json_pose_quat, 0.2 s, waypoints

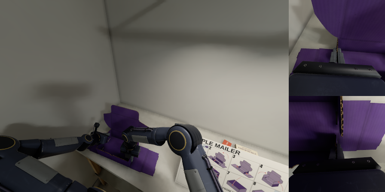R 348 223 31, -13 -1 -99, 6 -100 0, 2. L 440 452 61, 75 -2 -66, -2 -100 0, 2. Base. Camera 55 32 759, 78 27 -57, 33 -95 0
{"right": {"position": [0.348, 0.223, 0.031], "rotation": [0.002, 0.997, 0.030, -0.065], "gripper": 0.002}, "left": {"position": [0.440, 0.452, 0.061], "rotation": [0.004, 0.911, -0.010, 0.413], "gripper": 0.002}, "base": [0.000, 0.000, 0.000]}

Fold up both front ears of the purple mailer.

{"right": {"position": [0.349, 0.225, 0.030], "rotation": [0.001, 0.998, 0.028, -0.062], "gripper": 0.000}, "left": {"position": [0.433, 0.454, 0.055], "rotation": [0.011, 0.875, -0.014, 0.484], "gripper": 0.000}}
